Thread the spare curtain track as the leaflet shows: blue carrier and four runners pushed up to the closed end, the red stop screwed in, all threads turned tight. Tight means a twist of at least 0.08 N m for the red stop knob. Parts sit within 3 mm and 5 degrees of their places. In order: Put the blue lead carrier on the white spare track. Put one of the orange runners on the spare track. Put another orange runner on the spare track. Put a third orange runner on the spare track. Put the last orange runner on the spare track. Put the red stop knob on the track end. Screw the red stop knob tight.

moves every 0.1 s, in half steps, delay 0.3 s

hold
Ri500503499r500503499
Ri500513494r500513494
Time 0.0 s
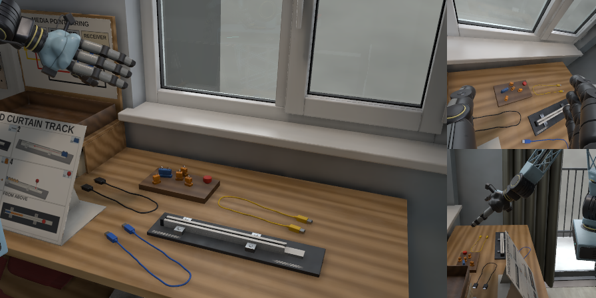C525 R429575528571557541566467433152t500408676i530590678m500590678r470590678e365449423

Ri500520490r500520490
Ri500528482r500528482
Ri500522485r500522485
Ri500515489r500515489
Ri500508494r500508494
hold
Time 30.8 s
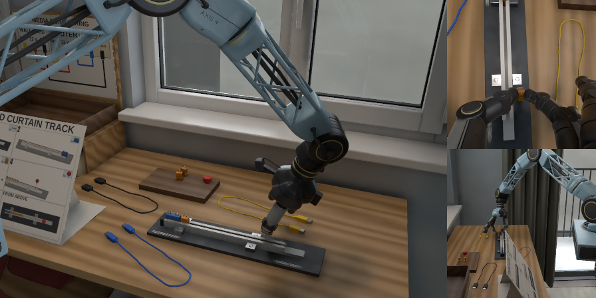C525 R539649467466592521538493592006t500483675i530598675m500513678r470595676e480509424

R522512483
hold
R500500500
hold
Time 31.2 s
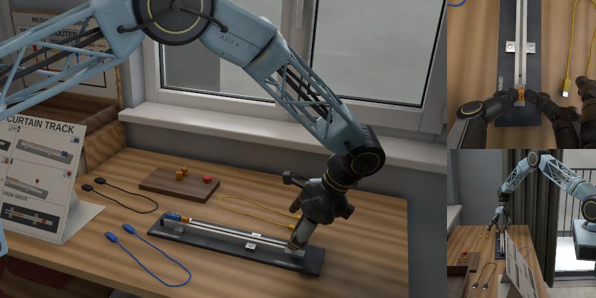C525 R549652458465592520537493593006t500483675i530598675m500513678r470595676e485517421

hold
R497504501501502498500
R493510503503502499500
R489510503
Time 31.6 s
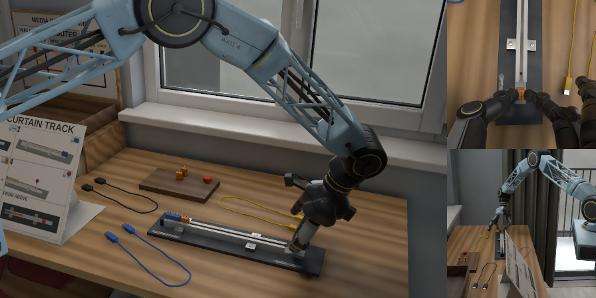C525 R549652458466592520537493593006t500483675i530598675m500513678r470595676e485517421

R488506504
R485500505
R482500506
R479500508
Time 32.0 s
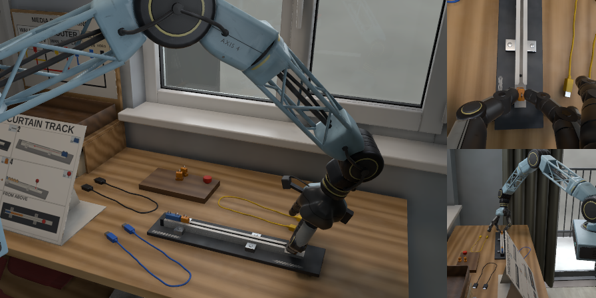C525 R548653459466592522538492592006t500483675i530598675m500513678r470595676e485516420

R469500512
R455500517
R441500520
R425498527
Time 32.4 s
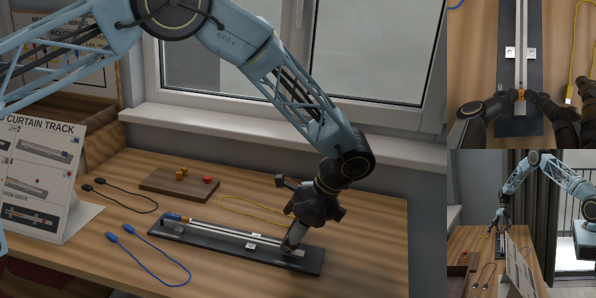C525 R543653461466592522538492592006t500483675i530598675m500513678r470595676e483513421

R412500533
R403500537
R403498537
R404500535
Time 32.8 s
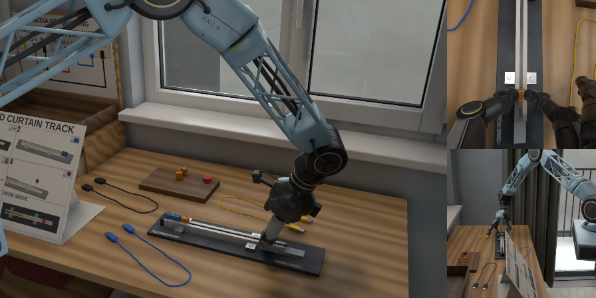C525 R528653466466592522538492592006t500484675i530598675m500513678r470595676e477504423

R404500536e466464522
R403498537e465466523
R404500536e467470520
R422500528e475478515
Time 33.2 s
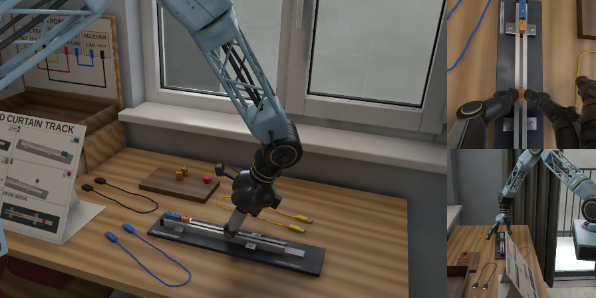C525 R507653474467592522538492592006t500483675i530598675m500513678r470595676e470496427

R445500521e484486511
R467500513e491492507
R481500508e496496502
R492500502e499500502
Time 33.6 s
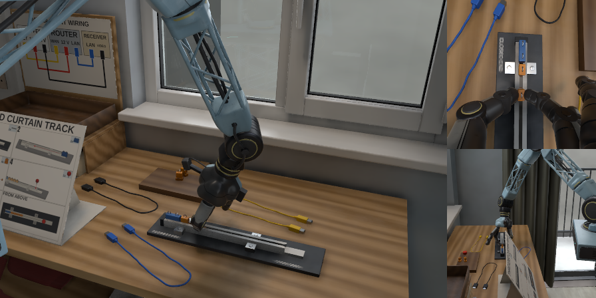C525 R490653480467592522538492592006t500483675i530598675m500513678r470595676e464490431

R497500501
hold
hold
Rt500506498i500499500m500489496
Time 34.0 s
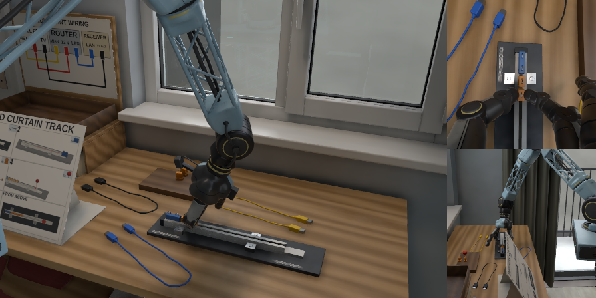C525 R488653481466592522538492592006t500484675i530598675m500513678r470595676e463490431

R500498500t500501500i500499500m500498500
Rt500499500i500501500m500501500
R499496502i500501500
Rt500499499m500501499
R499492502
R499476506t500496500m500504500
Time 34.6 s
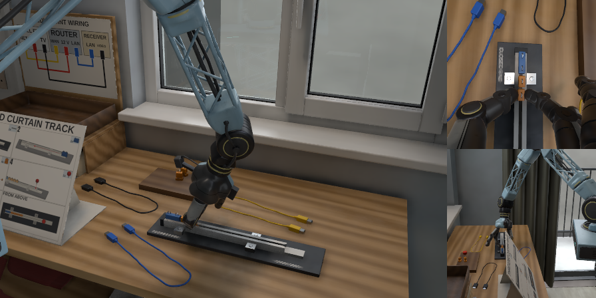C525 R488653481466592522538492592009t500482676i530598675m500514679r470595676e463490431

R496458519500502500500t500491500i500512493m500510500r500513493
R485458552500518500500t500488501i500519488m500512500r500517491
R476472586502538501500t500491501i500519487m500509500r500517490
R472486605502556501500t500495500i500515489r500516489
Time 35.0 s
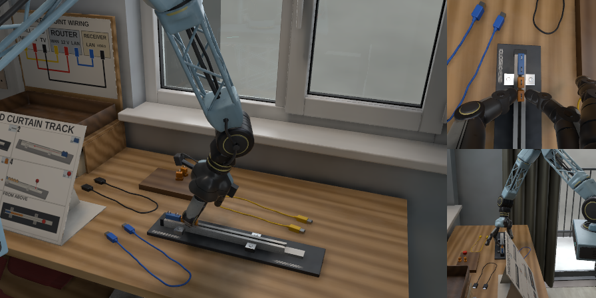C525 R487651482466592522538492592012t500481675i530599675m500516678r470595676e462488431

R469494605501570503500i500509492r500512491
R470498604501578503500i500506495r500511491
R471500602502580501500i500504497
R471500602501580498500
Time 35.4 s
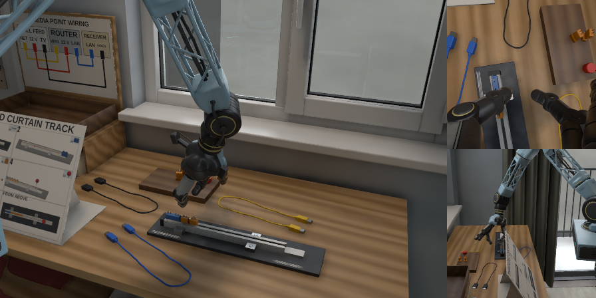C525 R483644501474591531565492576033t500470676i530620661m500527678r470616664e453483438

R470502601501578498500r500504497
R470502596503566499500
R474500589503554499500i500502498r500503497e451506562
R480498579501538498500e447508564
